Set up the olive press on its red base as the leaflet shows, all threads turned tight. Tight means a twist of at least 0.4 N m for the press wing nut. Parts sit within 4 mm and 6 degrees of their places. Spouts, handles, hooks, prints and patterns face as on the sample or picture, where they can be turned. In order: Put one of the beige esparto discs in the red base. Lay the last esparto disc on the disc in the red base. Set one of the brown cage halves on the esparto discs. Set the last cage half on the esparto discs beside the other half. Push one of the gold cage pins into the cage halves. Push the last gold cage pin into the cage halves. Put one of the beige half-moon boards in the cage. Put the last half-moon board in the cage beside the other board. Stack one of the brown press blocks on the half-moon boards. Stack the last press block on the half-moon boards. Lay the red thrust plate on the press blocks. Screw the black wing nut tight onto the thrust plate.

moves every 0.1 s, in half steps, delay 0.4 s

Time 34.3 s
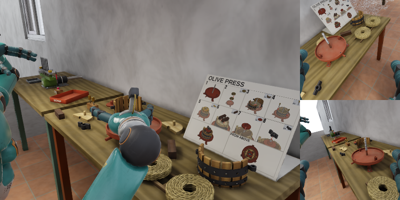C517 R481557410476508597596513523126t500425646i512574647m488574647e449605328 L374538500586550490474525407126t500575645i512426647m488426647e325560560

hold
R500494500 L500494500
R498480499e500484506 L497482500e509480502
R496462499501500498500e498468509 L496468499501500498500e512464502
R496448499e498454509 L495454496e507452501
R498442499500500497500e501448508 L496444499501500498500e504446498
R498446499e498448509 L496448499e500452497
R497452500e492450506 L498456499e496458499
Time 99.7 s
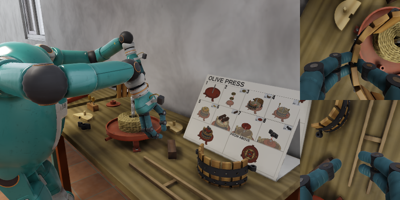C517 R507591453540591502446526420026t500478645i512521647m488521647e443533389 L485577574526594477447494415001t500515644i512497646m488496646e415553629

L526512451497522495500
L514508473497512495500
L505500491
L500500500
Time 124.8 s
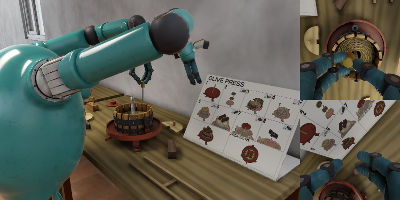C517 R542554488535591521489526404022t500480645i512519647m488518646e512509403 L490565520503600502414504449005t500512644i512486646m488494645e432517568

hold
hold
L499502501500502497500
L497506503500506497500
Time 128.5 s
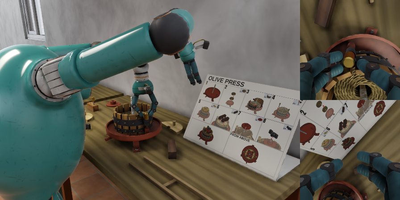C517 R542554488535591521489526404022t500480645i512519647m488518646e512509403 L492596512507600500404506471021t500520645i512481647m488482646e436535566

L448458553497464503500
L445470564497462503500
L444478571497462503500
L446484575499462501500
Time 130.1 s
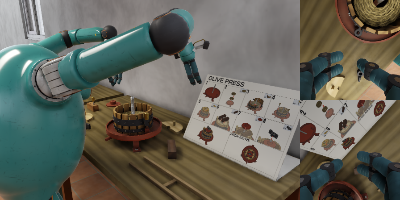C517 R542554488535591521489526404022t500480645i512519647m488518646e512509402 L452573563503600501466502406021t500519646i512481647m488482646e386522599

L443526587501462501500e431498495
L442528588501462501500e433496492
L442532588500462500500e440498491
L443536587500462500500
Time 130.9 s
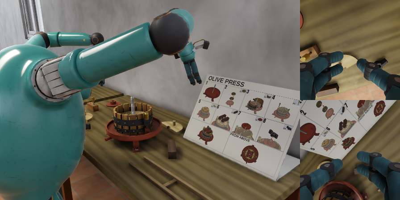C517 R542554488535591521489526404022t500480645i512519647m488518646e512509403 L428583602500600502523502403021t500519646i512481647m488482646e353522600

L450538571503468500500
L462532555501476501500
L477520533501486501500
L491508513
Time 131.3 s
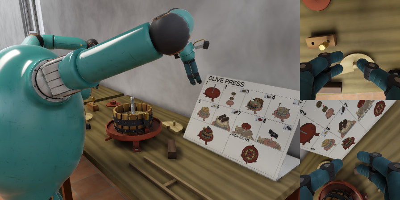C517 R542554488535591521489526404022t500480645i512519647m488518646e512509402 L416592620498600502549503413021t500519646i512481647m488482646e345524598

L497500503503498500500
L500500500
L501500499500500500500
hold
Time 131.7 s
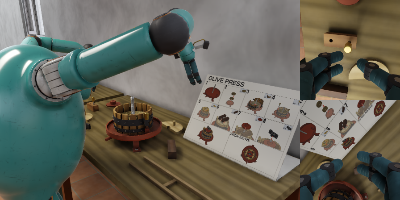C517 R542554488535591521489526404022t500480645i512519647m488518646e512509402 L407599632497600502564504424021t500519646i512481647m488482646e343526598

L503504500t500504500i500497500m500497500
L504520501
L504538501i500497500m500497500
L504546501
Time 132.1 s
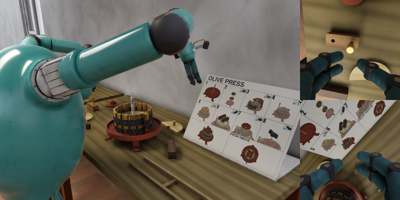C517 R542554488535591521489526404022t500480645i512519647m488518646e512509403 L407599633497600503565504424021t500519646i512481647m488482646e343526598

L503544503
L500540503
L500534503
L499520501
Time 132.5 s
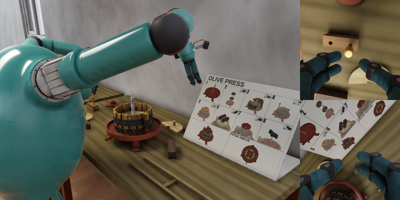C517 R542554488535591521489526404022t500480645i512519647m488518646e512509403 L408604633497600503565504424027t500523646i512479647m488479646e344527599

hold
hold
Lt500495500i500505500m500504500
Lt500494500
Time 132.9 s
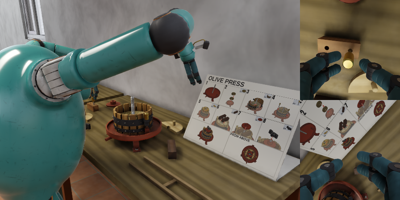C517 R542554488535591521489526404022t500480645i512519647m488518646e512509403 L408612633497600503565504424028t500523646i512478647m488478646e346531600

Lt500494500i500505500m500505500
Lt500494500i500505500m500505500
Lt500494500i500505500m500505500
Lt500494500i500505500m500505500
Lt500497500i500506500m500505500
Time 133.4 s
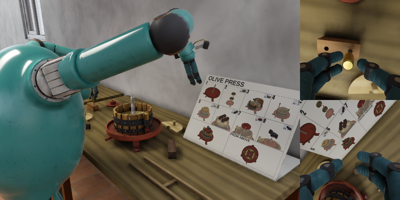C517 R542554488535591521489526404022t500480645i512519647m488518646e512509403 L408613633497600503565504424020t500519646i512482647m488481646e346531600

Lt500495498i500504499m500503499
Lt500488494i500508496m500508496
Lt500481490i500513493m500512494
L500498500t500481490i500514493m500514494e503492500
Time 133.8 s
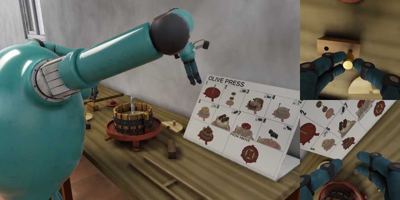C517 R542554488535591521489526404022t500480645i512519647m488518646e512509403 L408612633497600503565504424011t500514646i512486647m488485647e346531600

L501476499m500515494
L501452499
L504440496500498500500
L512438490500492500500
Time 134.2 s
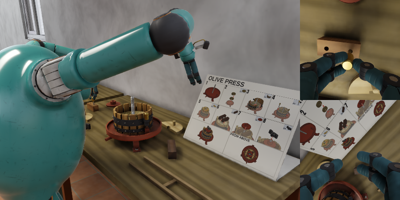C517 R542554488535591521489526404022t500480645i512519647m488518646e512509403 L408613633497600503565504424007t500511645i512488646m488487646e346531600

L536438471499480499500
L556440449499470499500
L566444436499464501500
L567446431499462501500
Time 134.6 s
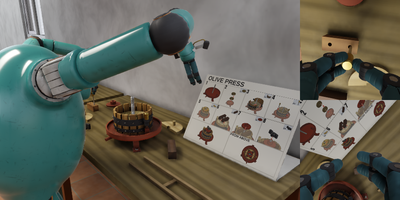C517 R542554488535591521489526404022t500480645i512519647m488518646e512509403 L409603633497600503566504425006t500511645i512489646m488487646e345527599

L566452427499460499500
L561456423499460499500e544488506
L555464415500462500500e545486504
L552472406500462500500e547488503
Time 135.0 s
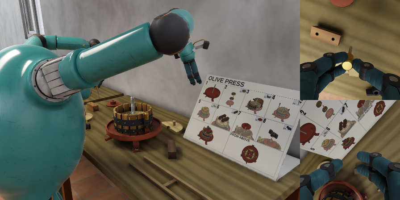C517 R542554488535591521489526404022t500480645i512519647m488518646e512509403 L420590622497600502581504442006t500511645i512489646m488487646e349525600

L548482402497462500500
L546488401497462500500
L548494402499464501500
L553494402500462500500
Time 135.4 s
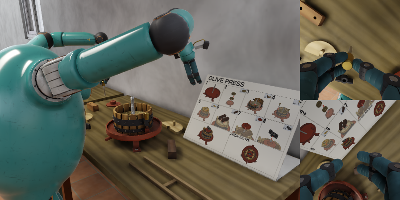C517 R542554488535591521489526404022t500480645i512519647m488518646e512509403 L433581604497600502594504467006t500511645i512489646m488487646e359523601

L556496402500462500500
L556496405499462499500e583494485
L556498408497462500500e584492480
L557498413499462501500e586494476
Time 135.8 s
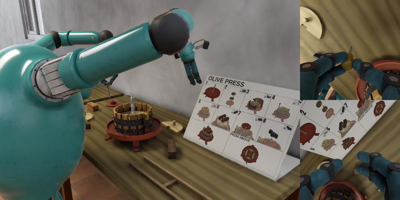C517 R542554488535591521489526404022t500480645i512519647m488518646e512509403 L443579583496600500600504494006t500511645i512489646m488487646e371522601

L547502429500470500500e571498476
L535498448500478500500
L516500474500488500500
L503502491
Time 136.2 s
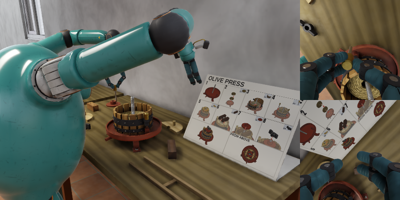C517 R542554488535591521489526404022t500480645i512519647m488518646e512508403 L455578562496600499597504522006t500511645i512489646m488487646e389521598

L500500500499500499500
hold
hold
L500504503497500500500
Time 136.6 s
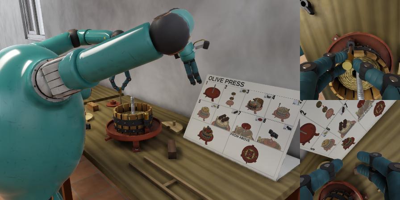C517 R543554488535591521489526404022t500480645i512519647m488518646e512509403 L461578553496600499593505535006t500511645i512489646m488487646e401520594

L502508504496500502500
L502510507494500503500
L503512506494500503500
L502514504496500502500
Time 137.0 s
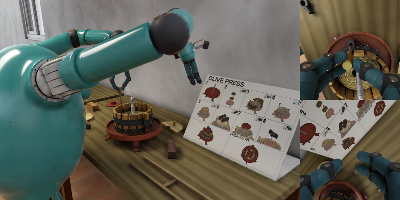C517 R542554488535591521489526404022t500480645i512519647m488518646e512509403 L461578553496600498594504535006t500511645i512489646m488487646e400521594

L500514500
L500514500
L499514499
L496510496
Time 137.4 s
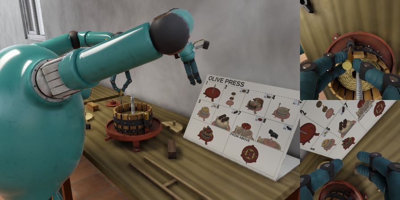C517 R542554488535591521489526404022t500480645i512519647m488518646e512509403 L462581554494600494593507535006t500511645i512489646m488487646e400523595

L491502492
L490500490
L491500492
L500500500
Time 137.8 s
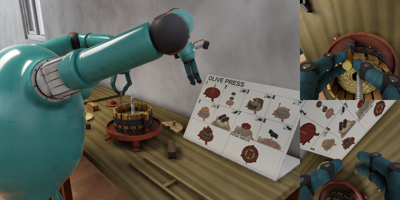C517 R542554488535591521489526404022t500480645i512519647m488518646e512509403 L461584554494600494593508535006t500511645i512489646m488487646e400524595

L507498507
L507500507
hold
hold
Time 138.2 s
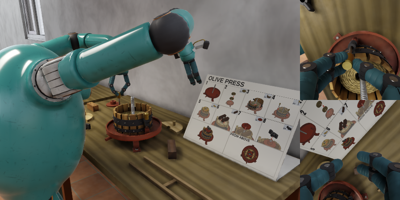C517 R542554488535591521489526404022t500480645i512519647m488518646e512509403 L460584552494600494593508535006t500511645i512489646m488487646e399524595

hold
L500512500t500483492i500513495m500516493
L500524500
L499532499
L500528500
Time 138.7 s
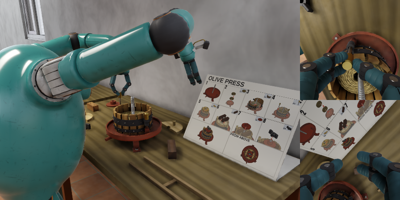C517 R542554488535591521489526404022t500480645i512519647m488518646e512509403 L461584553494600494593508535006t500511645i512489646m488487646e400525595

L507518504
L511506505
hold
L499500499
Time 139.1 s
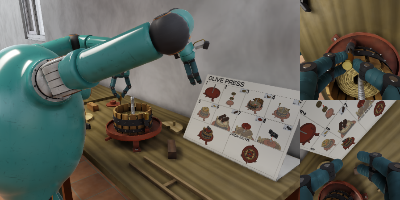C517 R542554488535591521489526404022t500480645i512519647m488518646e512509403 L461588553494600494593508535006t500511645i512489646m488487646e400527596

hold
hold
L499500499
hold
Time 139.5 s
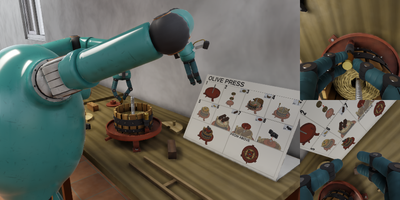C517 R542554488535591521489526404022t500480645i512519647m488518646e512509403 L462591554494600494593508535006t500511645i512489646m488487646e401528595

hold
L500508500
L499516499
L499520499
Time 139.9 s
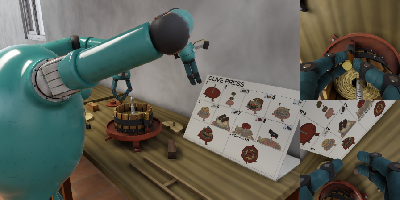C517 R542554488535591521489526404022t500480645i512519647m488518646e512509403 L462591553494600494593508535006t500511645i512489646m488487646e401528595

L500520500
L500520500
L500518500
L500510500
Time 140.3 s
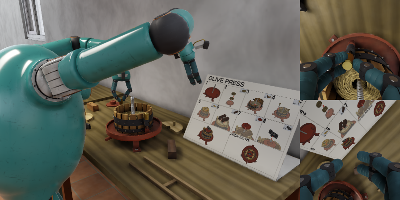C517 R542554488535591521489526404022t500480645i512519647m488518646e512509403 L461592553494600494593508535006t500511645i512489646m488487646e401529596

hold
hold
R495516520497494500500 Lt500487494i500510496m500512495
R489534541493486499500 Lt500496499i500503499m500504499
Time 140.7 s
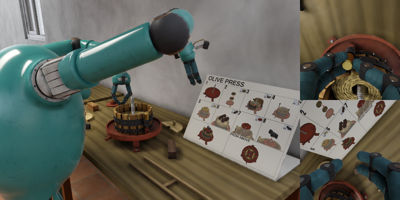C517 R542554488535591521489526404022t500480645i512519647m488518646e512509403 L461597553494600494593508535006t500511645i512489646m488487646e401531596

R482550560489480498500 Lt500501500i500499500m500499500
R480560571487476499500 Lt500502500i500498500m500498500
R477564577487472499500 Lt500503500i500497500m500497500
R476566579487472499500 Lt500504500i500496500m500497500
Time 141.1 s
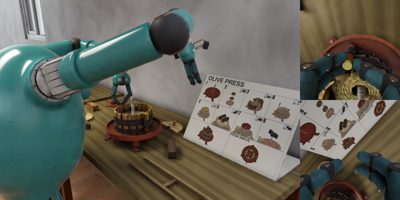C517 R542555490535591521491526404022t500480645i512519647m488518646e513509404 L461597553494600494593508535006t500511645i512489646m488487646e401532596

R477564577489472498500 Li500496500m500497500
R477566580489470498500e507522586 L500496500t500503500m500498500
R477566580487472499500 L501478501t500502500i500498500m500499500
R476564579489472500500 L502456504t500502500
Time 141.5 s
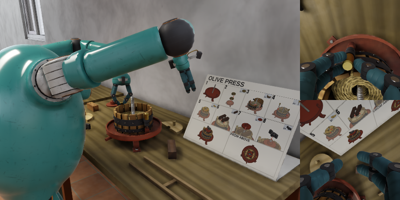C517 R538567504532593518508516402022t500480645i512519647m488518646e518513419 L461597553494600494593508535012t500514645i512486646m488484646e401532596

R476564579490472499500 L500436511501502499500e489460498
R477566577490472499500 L494432521504506496500
R477564577490472499500 L484432543508514491500
R477568577489470500500 L474444566512520487500
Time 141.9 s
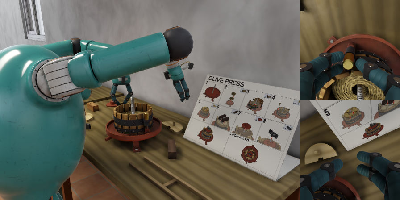C517 R533582521529594515529506404022t500480645i512519647m488518646e519518438 L461595553494600494593508535019t500518645i512483646m488482646e401531596

R477564577489470500500 L471458577517524485500
R478560573492474500500 L473480582519526485500
R483550559494480500500 L479508581519526485500
R489536541496484499500 L483530583519526485500
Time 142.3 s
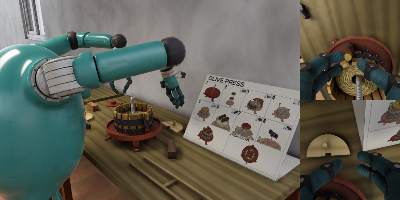C517 R527598540526596513551497414022t500480645i512519647m488518646e514529462 L460580561499600498596502528020t500519645i512482646m488482646e392521597

R494518521 L483542585521526487500
R497504506500498500500 L482548587522524488500
L479548584522524488500
R500500500 L478546579521522489500e442510500
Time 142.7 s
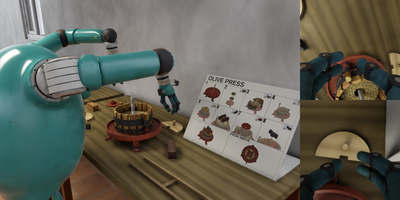C517 R524609554524597510564493424022t500480645i512519647m488518646e508536474 L455577576510599509599489511020t500519645i512482646m488482646e381520600

L484536564518518492500
L489526547514512494500
L494514524508506497500
hold
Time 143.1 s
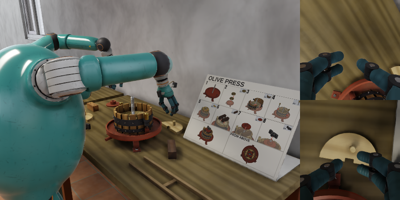C517 R523611556523597510567492426022t500480645i512519647m488518646e506538478 L452586595522595521597480490020t500519645i512482646m488482646e367525602

hold
R510520501
R516540504
R517550505 L500502500
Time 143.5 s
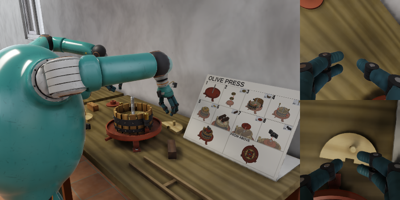C517 R523611557523597510567492426022t500480645i512519647m488518646e506538478 L449592605529591528595477478020t500519645i512482646m488481646e360526602

R516546507
R513542504
R509534503
R504520501
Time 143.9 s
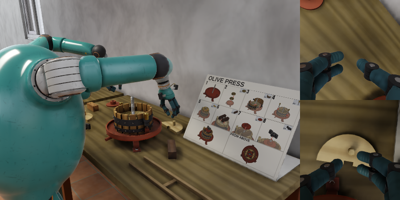C517 R524615557523597510567492426022t500480645i512519647m488518646e505541478 L449592605529591529595477478020t500519645i512482646m488481646e360526602

hold
hold
hold
Rt500504501i500494500m500496501
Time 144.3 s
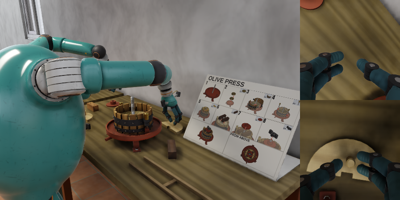C517 R527624558523597510567492426022t500480645i512519647m488518646e502547481 L449592605529591529595477478020t500519645i512482646m488481646e360526602

hold
Rt500504500i500494500m500495500
Rt500506500i500494500m500494500
Rt500506500i500494500m500494500
Rt500505500i500494500m500494500
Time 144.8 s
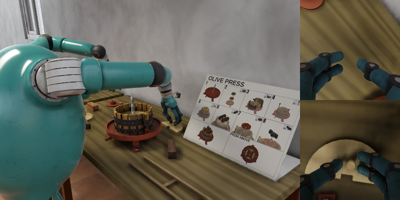C517 R527625558523597510567492426018t500481646i512517647m488517647e502548481 L449592605529591529595477478020t500519645i512482646m488481646e360526602

Rt500501499i500498499m500498499
Rt500507497i500495497m500494497
Rt500514493i500491495m500490495
Rt500518491i500487494m500487494
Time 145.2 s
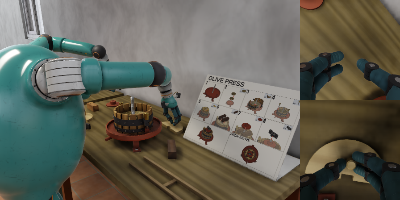C517 R527625558523597510567492426008t500487646i512511647m488512647e502548481 L449592605529591529595477478020t500519645i512482646m488481646e360526602

R500488500i500488495
R500464500
R491438497t500515493
R477420495500498500500m500487494
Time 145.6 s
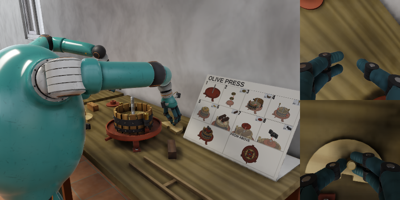C517 R527625558523597510567492426004t500488645i512509646m488509646e502548481 L449592605529591529595477478020t500519645i512482646m488481646e360526602

R466410490500496500500
R456408486500494500500
R450410483499494501500
R444412483499494501500
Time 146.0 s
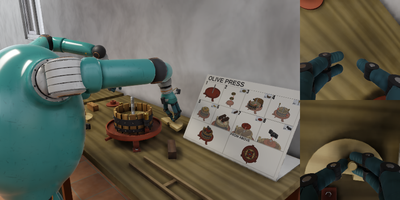C517 R527618558523597510567492426002t500490644i512508646m488509646e504543480 L449592605529591529595477478020t500519645i512482646m488481646e360526602

R437420479500494500500
R426432474500492500500
R418450467499490501500
R414470460499490501500
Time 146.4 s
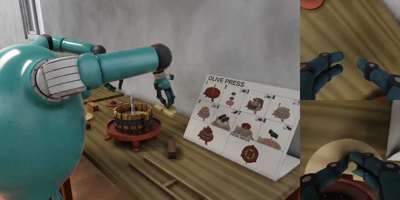C517 R517598555523597512570492429002t500490644i512508646m488509646e508530474 L449592605529591529595477478020t500519645i512482646m488481646e359526602

R422484460499490501500
R439494465499490501500
R463498479
R484500491500498500500
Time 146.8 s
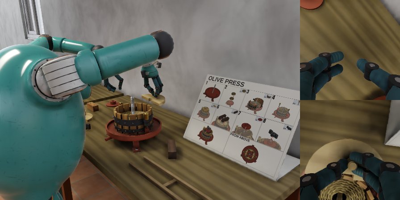C517 R502584549523597513574492433002t500490644i512508646m488509646e509520470 L449592605529591528595477478020t500519645i512482646m488481646e360526602

hold
hold
R496504499494500503500
R491508495490500505500
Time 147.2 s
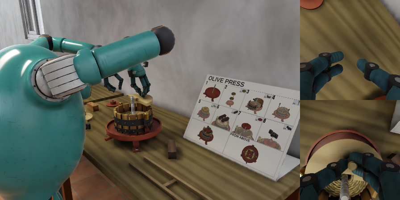C517 R489582542522597514578492438002t500490644i512508646m488509646e509517467 L449592605529591528595477478020t500519645i512482646m488481646e360526602

R488512492489500503500e492498514
R488514492489502503500
R490516493
R490522493
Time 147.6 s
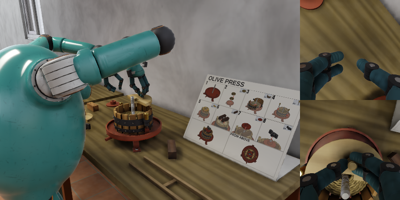C517 R488582542521597513578491438002t500490644i512508646m488509646e509517468 L449592605529591529595477478020t500519645i512482646m488481646e360526602

R494534495
R499542499
R500540500
R500534500
